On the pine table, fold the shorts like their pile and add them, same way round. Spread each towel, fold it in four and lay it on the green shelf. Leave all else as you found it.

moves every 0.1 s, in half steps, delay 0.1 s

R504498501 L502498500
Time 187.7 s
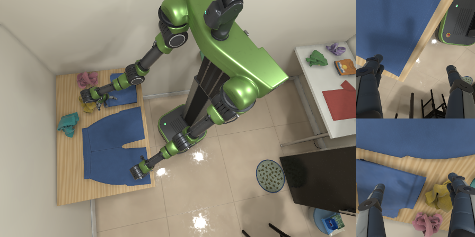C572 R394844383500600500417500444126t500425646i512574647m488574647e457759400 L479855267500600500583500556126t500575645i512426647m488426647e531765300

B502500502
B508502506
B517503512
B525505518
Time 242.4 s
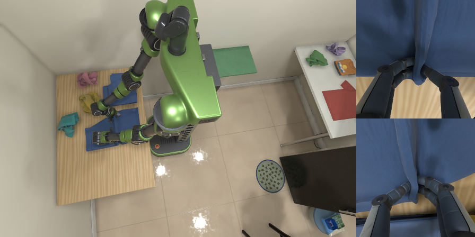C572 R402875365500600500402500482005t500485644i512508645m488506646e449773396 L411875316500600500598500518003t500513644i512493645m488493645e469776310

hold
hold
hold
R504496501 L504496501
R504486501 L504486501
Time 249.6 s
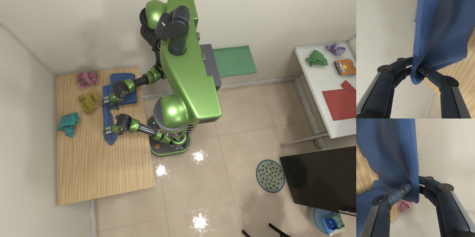C572 R403802365420558485443418489004t500487643i512508646m488507647e499784425 L412801316420558485557582510003t500511642i512491647m488491647e526783305

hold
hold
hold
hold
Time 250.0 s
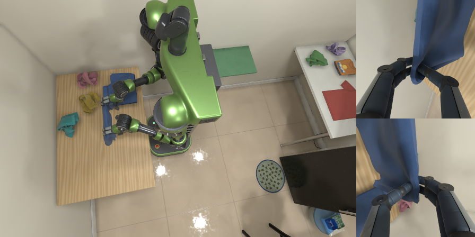C572 R403802365420558485443418489004t500487643i512508646m488507647e499784425 L412801316420558485557582510003t500511642i512491647m488491647e526783305

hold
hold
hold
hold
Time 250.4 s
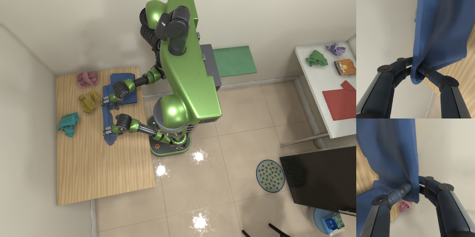C572 R403802365420558485443418489004t500487643i512508646m488507647e499784425 L412801316420558485557582510003t500511642i512491647m488491647e526783305

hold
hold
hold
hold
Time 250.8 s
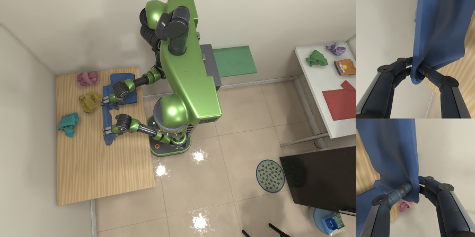C572 R403802365420558485443418489004t500487643i512508646m488507647e499784425 L412801316420558485557582510003t500511642i512491647m488491647e526783305

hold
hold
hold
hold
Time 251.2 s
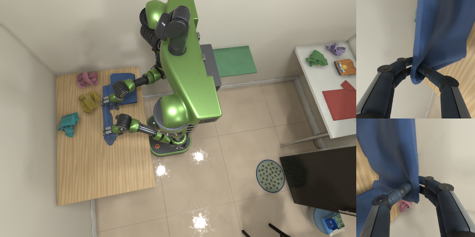C572 R403802365420558485443418489004t500487643i512508646m488507647e499784425 L412801316420558485557582510003t500511642i512491647m488491647e526783305

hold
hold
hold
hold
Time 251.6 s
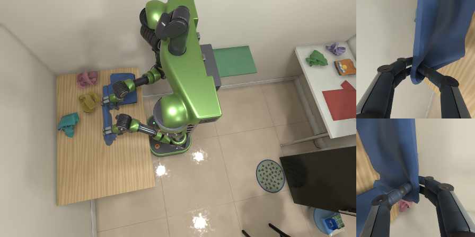C572 R403802365420558485443418489004t500487643i512508646m488507647e499784425 L412801316420558485557582510003t500511642i512491647m488491647e526783305

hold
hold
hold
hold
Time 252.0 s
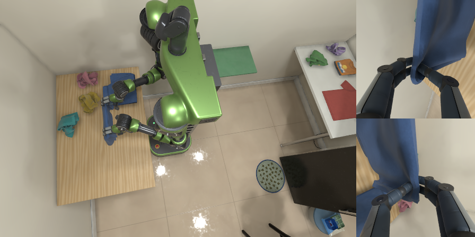C572 R403802365420558485443418489004t500487643i512508646m488507647e499784425 L412801316420558485557582510003t500511642i512491647m488491647e526783305

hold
B498498499
B491491499
B481480500
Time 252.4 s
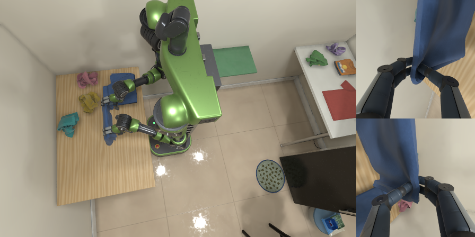C572 R403802366420558485443418489004t500487643i512508646m488507647e500784425 L412802316420558486557582510003t500511642i512491647m488491647e526783305

B470469501
B463461501
B458456501
B456455501
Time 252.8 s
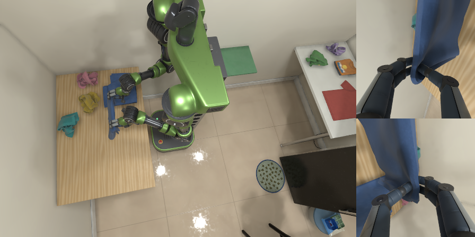C572 R412802378420558485443419489004t500487643i512508646m488507647e509784439 L420802328420558486557582511003t500511642i512491647m488491647e536783317

B457456501
B462461501
B469467501
B477476500
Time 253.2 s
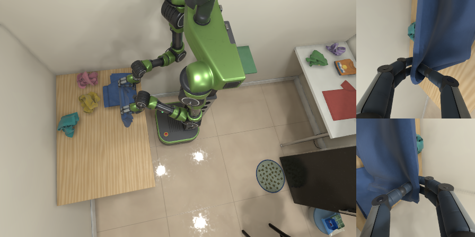C572 R428801402420557484444418489004t500487643i512508646m488507647e522784459 L437801353420557485556582510003t500511642i512491647m488491647e550783339

R496500493 B486486500
hold
hold
hold
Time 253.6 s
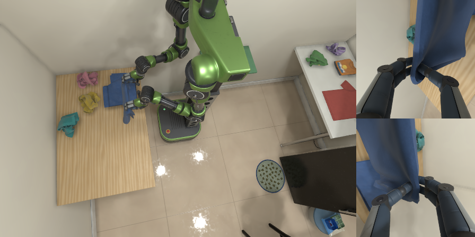C572 R432801408420557484444418489004t500487643i512508646m488507647e527784467 L441801359419557485556582510003t500511642i512491647m488491647e555783347

hold
hold
hold
hold
